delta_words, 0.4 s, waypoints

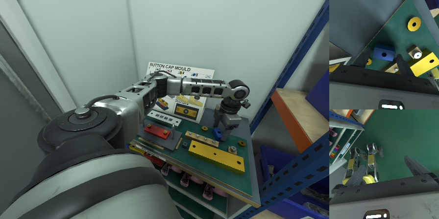R 294 197 -258, 0 100 0, 53 0 -85, 110. L 256 378 359, 0 100 0, 5 0 -100, 72. Base. Head 58 35. Camera 1250, 0 58 82, 100 0 0

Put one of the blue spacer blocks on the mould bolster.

R right 0 L down 11 tipaway 0 E499500
